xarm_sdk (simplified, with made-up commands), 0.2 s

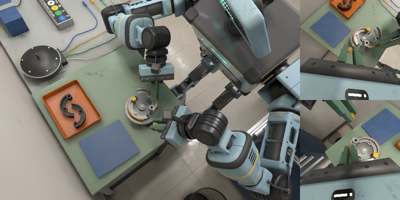R 455 2 133, 32 59 -74, 88 -47 0, 8. L 521 79 151, 28 -56 -78, -89 -46 0, 17. Base. Camera 727 205 830, -32 -28 -90, -80 60 10
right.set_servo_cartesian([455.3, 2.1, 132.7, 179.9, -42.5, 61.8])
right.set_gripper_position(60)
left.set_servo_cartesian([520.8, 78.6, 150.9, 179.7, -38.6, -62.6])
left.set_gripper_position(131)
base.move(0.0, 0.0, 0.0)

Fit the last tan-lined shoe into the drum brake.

right.set_servo_cartesian([452.9, 0.9, 129.9, 179.7, -42.6, 62.4])
right.set_gripper_position(0)
left.set_servo_cartesian([520.9, 78.6, 151.0, 179.7, -38.6, -62.6])
left.set_gripper_position(0)
